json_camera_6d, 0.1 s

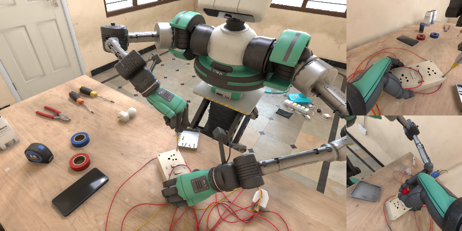R 12 33 620, 11 78 62, 91 18 -38, 0, tips 21 39 123, 25 56 126, 4 51 123, -10 41 57, -19 34 62. L 20 196 609, -24 32 92, 92 -23 32, 70, tips 15 -4 125, 22 -88 126, 4 -89 125, -12 -90 121, -28 -85 109. Camera 562, 1 -78 -63
{"right": {"position": [0.012, 0.033, 0.620], "rotation": [0.412, -0.599, 0.687, 0.905, 0.182, -0.385], "gripper": 0.000, "thumb": [0.021, 0.039, 0.123], "index": [0.025, 0.056, 0.126], "middle": [0.004, 0.051, 0.123], "ring": [-0.010, 0.041, 0.057], "little": [-0.019, 0.034, 0.062]}, "left": {"position": [0.020, 0.196, 0.609], "rotation": [-0.309, -0.920, 0.239, 0.920, -0.227, 0.318], "gripper": 0.070, "thumb": [0.015, -0.004, 0.125], "index": [0.022, -0.088, 0.126], "middle": [0.004, -0.089, 0.125], "ring": [-0.012, -0.090, 0.121], "little": [-0.028, -0.085, 0.109]}}

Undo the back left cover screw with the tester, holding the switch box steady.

{"right": {"position": [0.011, 0.035, 0.620], "rotation": [0.024, -0.658, 0.752, 0.995, -0.059, -0.083], "gripper": 0.000, "thumb": [0.018, 0.062, 0.112], "index": [0.021, 0.040, 0.119], "middle": [0.006, 0.043, 0.118], "ring": [-0.010, 0.041, 0.057], "little": [-0.018, 0.034, 0.062]}, "left": {"position": [0.020, 0.197, 0.609], "rotation": [-0.313, -0.920, 0.236, 0.921, -0.233, 0.312], "gripper": 0.055, "thumb": [0.017, -0.040, 0.120], "index": [0.021, -0.069, 0.125], "middle": [0.004, -0.077, 0.124], "ring": [-0.012, -0.086, 0.122], "little": [-0.027, -0.085, 0.109]}}
